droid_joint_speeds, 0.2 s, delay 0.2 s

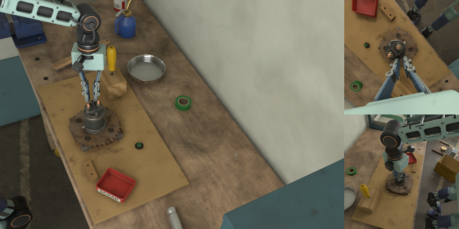R joints -53 29 -49 99 16 67 116, 475 100 146, -7 -13 -99, -89 45 0, 14. Torso joints 357. Camera 225 -786 1125, 35 55 -76, 89 -46 8

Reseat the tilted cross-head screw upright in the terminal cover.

[0.00, 0.00, 0.00, 0.00, 0.00, 0.00, 0.00, 1.00, 0.000]
